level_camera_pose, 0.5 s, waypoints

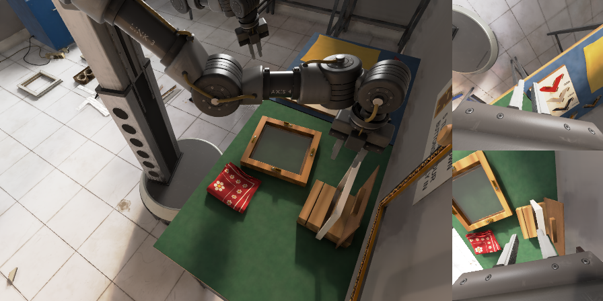R 262 522 344, -1 100 -5, 85 -2 -53, 38. L 90 590 881, 23 97 5, 95 -24 20, 16. Base. Camera 741, -4 81 58, 100 5 0
R566631336499600495585498447038 L522647470523597505595476520016 B500500500

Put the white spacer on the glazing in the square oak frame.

R571631330500600500585500447038 L522647470523597505595476520017
